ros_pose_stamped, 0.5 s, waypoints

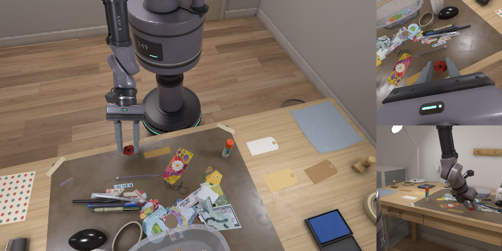R 584 220 50, 59 34 -73, 50 -87 0, 40. Camera 777 525 668, -50 -25 -83, -49 87 4
pose: {position: {x: 0.5840, y: 0.2204, z: 0.0505}, orientation: {x: -0.899, y: -0.242, z: -0.353, w: 0.094}}
gripper: {position: 0.0396}

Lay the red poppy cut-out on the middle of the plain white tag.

pose: {position: {x: 0.4219, y: 0.3217, z: 0.0500}, orientation: {x: -0.848, y: -0.385, z: -0.331, w: 0.154}}
gripper: {position: 0.0373}
